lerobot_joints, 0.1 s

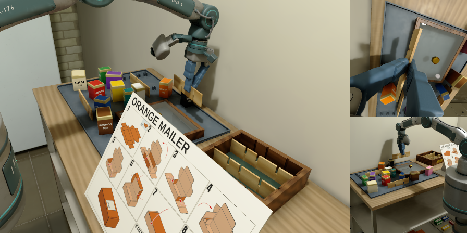R joints -11 69 44 1 76 -84, 738 144 138, -15 -2 -99, -99 -8 15, 3. Torso joints 258. Base. Camera 295 -666 565, 38 77 -51, 91 -42 4
{"j1.pos": -11.2, "j2.pos": 68.9, "j3.pos": 43.6, "j4.pos": 0.7, "j5.pos": 75.7, "j6.pos": -84.0, "grip.pos": 4, "t1.pos": 257.8, "forward.pos": 0.0, "left.pos": 0.0, "turn_left.pos": 0.0}

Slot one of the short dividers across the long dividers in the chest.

{"j1.pos": -7.8, "j2.pos": 65.8, "j3.pos": 49.3, "j4.pos": 2.9, "j5.pos": 73.2, "j6.pos": -74.2, "grip.pos": 0, "t1.pos": 257.7, "forward.pos": 0.0, "left.pos": 0.0, "turn_left.pos": 0.0}
